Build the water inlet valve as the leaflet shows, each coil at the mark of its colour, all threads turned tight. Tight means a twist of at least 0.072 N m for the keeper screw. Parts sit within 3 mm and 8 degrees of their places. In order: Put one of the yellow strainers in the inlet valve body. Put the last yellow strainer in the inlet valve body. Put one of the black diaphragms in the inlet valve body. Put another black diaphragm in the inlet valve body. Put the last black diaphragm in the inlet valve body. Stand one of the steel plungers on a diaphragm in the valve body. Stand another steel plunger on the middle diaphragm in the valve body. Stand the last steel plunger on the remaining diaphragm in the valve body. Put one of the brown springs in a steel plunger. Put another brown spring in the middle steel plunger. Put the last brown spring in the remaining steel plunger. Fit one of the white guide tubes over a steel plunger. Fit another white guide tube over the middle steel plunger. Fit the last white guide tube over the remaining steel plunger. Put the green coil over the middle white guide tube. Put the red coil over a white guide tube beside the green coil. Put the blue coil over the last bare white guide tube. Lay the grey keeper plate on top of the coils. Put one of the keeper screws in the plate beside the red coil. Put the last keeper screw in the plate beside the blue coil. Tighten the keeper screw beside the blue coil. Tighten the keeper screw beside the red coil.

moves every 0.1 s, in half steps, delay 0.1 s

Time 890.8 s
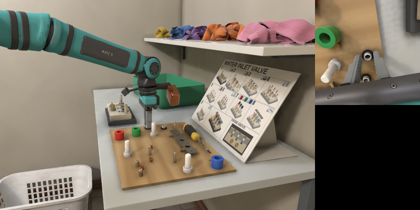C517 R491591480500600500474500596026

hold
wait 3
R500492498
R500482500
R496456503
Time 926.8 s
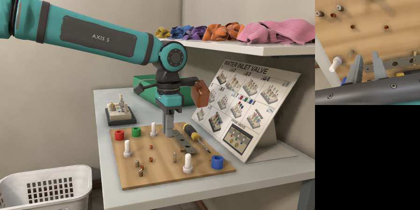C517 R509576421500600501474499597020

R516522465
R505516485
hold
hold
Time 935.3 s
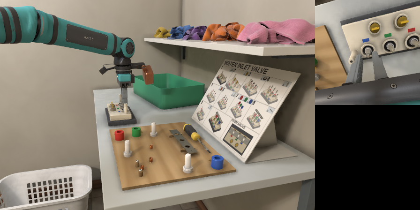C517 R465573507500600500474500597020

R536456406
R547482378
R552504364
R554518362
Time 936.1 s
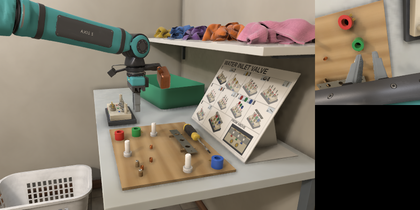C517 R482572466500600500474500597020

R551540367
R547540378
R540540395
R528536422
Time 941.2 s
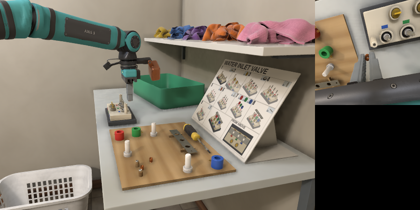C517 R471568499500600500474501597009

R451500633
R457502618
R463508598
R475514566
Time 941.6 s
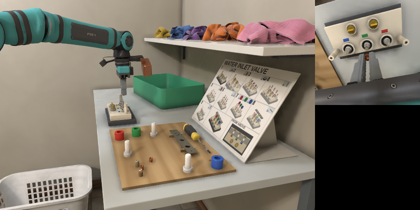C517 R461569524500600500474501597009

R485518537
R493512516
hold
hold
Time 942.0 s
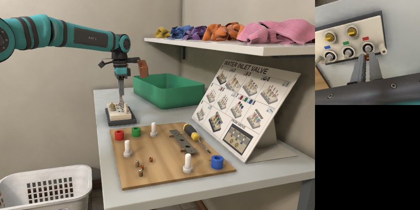C517 R458572533500600500474500597009

hold
hold
hold
R501496496
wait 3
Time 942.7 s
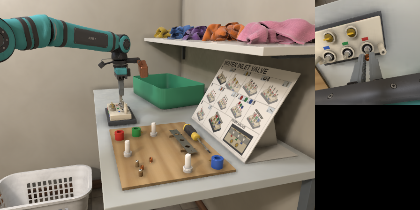C517 R458572533500600500474500597009

hold
R500502498
R500506498
R500506498
R499502496
R499500496
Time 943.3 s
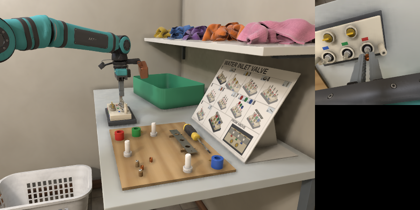C517 R458573533500600500474500597009

R499500496
R500504498
R500506498
R500506498
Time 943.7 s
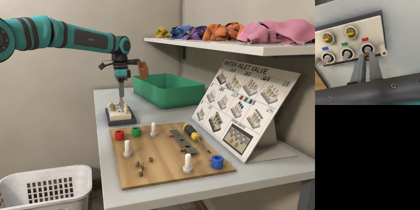C517 R458574533500600500474500597009

R499506496
hold
hold
hold
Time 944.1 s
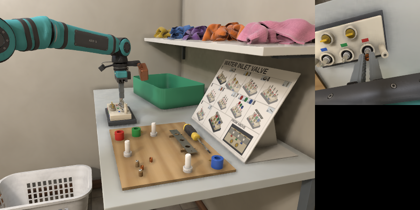C517 R458576533500600500474500597009

R500498498500500500512
hold
hold
hold
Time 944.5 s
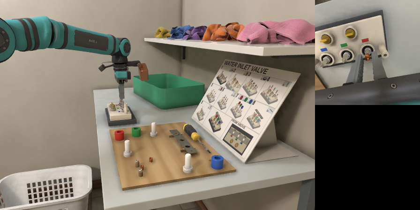C517 R458576533500600500474500597021

R498494498
R498484498
R499472494
R507460474
R515454446
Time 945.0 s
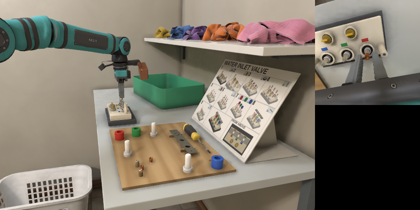C517 R458574533500600500474500597021

R526460408
R534474378
R543488356
R544498352
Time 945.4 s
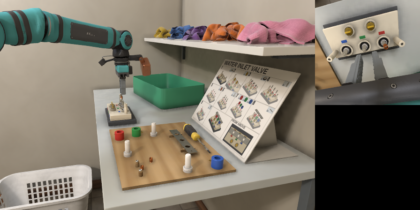C517 R462567519500600500474500597021

R543506350
R542510352
R542512352
R542512352
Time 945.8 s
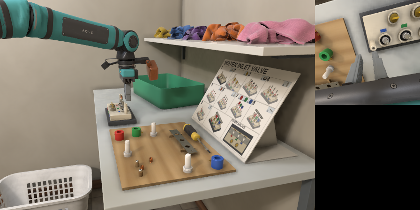C517 R471568493500600501474499597021

R542512352
R542512352
R542514352
R544514352
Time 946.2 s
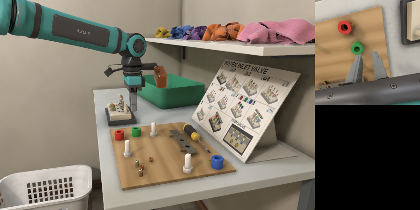C517 R479571467500600501474499597021

R544518352
R542520352
R543524356
R539528361
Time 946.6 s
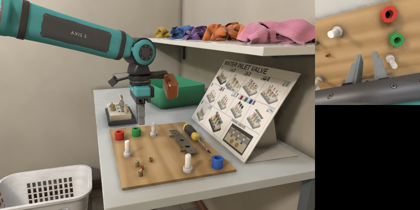C517 R487575440500600501474499597021

R534534378
R529538401
R519538436
R510536464
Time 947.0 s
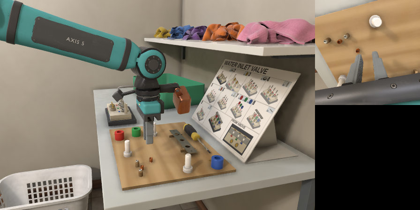C517 R494581418500600501474499597021

R504522487
R501508496
hold
hold
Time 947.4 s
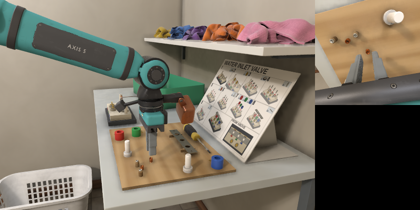C517 R496586413500600500474500597021

R498498500
hold
R496500501
R496500503
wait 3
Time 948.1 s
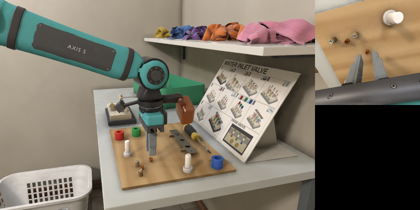C517 R495586414500600500474500597021

R498512500
R498526500
R498534500
R498528500
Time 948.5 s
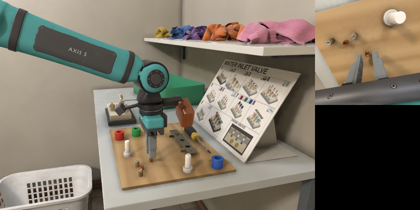C517 R495589414500600500474500597021

R498516500
hold
hold
hold
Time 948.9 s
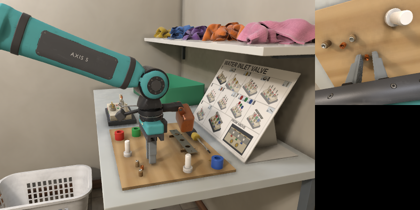C517 R495592414500600500474500597021

R498498498500500500487
hold
hold
hold
hold
R498498500500500500497
R498498500500500500505
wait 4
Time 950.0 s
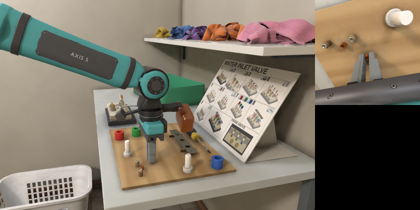C517 R495593414500600500474500597009

R498492500
R498482502
R494454511
R489426528
R479410563
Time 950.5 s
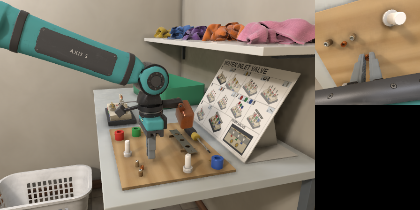C517 R495588415500600500474500597009

R468412600
R460430627
R455446643
R454464647
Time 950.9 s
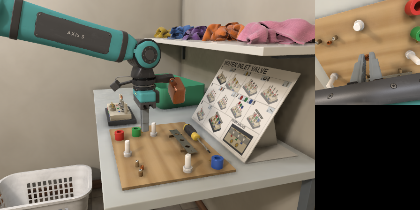C517 R489574433500600500474501597009

R453476651
R453484651
R453488651
R453492651
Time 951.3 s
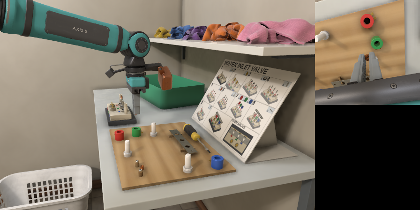C517 R481569459500600499474501597009

R453494651
R453496653
R453496653
R455498651
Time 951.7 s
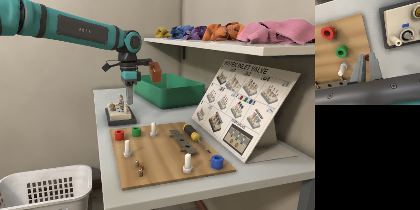C517 R472568487500600499474501597009

R456500646
R459504632
R465508610
R475516576
